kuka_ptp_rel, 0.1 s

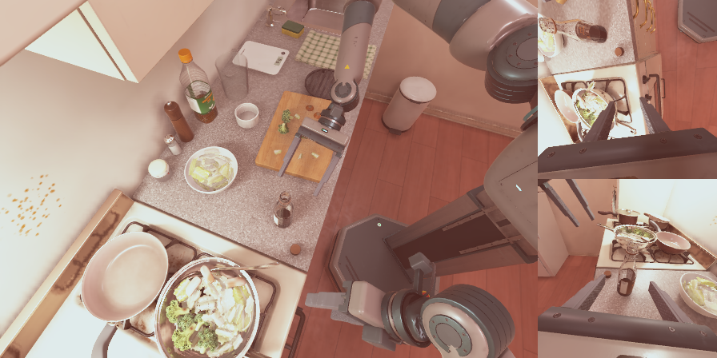R joints 48 93 -89 140 -15 -19 -98, 456 -314 133, 71 50 -50, 58 -82 0, 100. L joints 73 21 -77 126 -126 95 142, 543 -21 176, 41 -22 -88, -61 65 -45, 56. Torso joints 835. Camera 633 -68 737, -15 -42 -89, -92 38 -2

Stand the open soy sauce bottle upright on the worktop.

END
